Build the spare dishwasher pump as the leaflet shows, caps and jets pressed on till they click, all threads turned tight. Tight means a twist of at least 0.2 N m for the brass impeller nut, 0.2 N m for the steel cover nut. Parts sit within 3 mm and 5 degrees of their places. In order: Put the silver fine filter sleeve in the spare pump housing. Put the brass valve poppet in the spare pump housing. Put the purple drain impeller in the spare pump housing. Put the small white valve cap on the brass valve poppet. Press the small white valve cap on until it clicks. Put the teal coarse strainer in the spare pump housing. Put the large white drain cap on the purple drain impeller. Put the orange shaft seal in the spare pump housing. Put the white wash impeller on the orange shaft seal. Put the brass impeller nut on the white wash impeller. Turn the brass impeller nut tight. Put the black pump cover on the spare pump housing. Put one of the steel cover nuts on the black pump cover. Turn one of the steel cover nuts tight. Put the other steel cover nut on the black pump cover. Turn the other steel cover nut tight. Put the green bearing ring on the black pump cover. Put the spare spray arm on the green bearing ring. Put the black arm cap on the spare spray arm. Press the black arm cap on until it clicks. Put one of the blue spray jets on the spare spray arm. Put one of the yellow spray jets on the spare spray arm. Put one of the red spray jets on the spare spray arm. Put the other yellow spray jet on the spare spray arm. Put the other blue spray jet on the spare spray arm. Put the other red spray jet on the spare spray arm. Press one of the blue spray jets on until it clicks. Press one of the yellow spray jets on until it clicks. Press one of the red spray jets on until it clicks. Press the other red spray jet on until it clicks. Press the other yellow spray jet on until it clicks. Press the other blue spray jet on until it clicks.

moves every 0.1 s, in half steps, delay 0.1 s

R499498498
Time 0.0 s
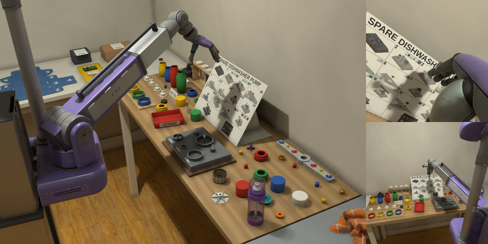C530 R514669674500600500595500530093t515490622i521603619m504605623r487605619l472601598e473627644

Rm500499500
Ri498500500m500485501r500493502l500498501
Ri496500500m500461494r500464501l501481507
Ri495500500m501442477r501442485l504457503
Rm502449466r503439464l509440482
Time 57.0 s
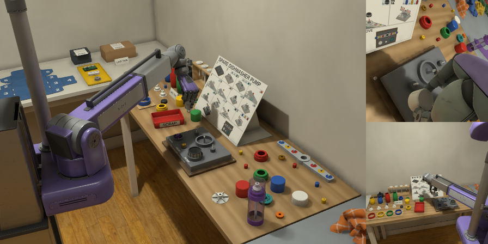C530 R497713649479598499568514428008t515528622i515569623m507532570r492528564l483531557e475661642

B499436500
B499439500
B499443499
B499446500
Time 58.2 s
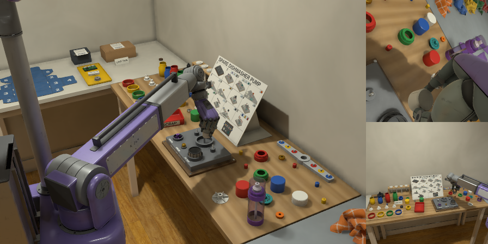C530 R513713592479598499568514428008t515528622i515569623m507532570r492528564l483531557e490661588

B499491500
hold
hold
hold
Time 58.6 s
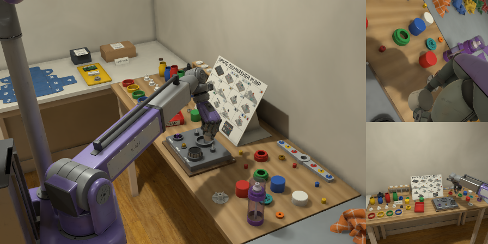C530 R514713589479598499568514428008t515528622i515569623m507532570r492528564l483531557e490661585

hold
hold
R485506511500498500500
R469518528500494500500
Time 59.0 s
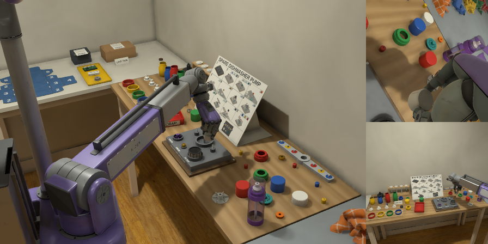C530 R514713589479598499568514428008t515528622i515569623m507532570r492528564l483531557e489662586

R450530548500492500500
R439536560500490500500
R431542568500488500500
R428544572502486500500
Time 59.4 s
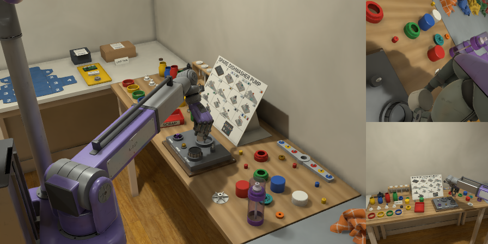C530 R504720600479598497572513432008t515528622i515569623m507532570r492528564l483531557e479668596

R431544568502488500500
R440542558502490500500
R458540542502492500500
R477534521
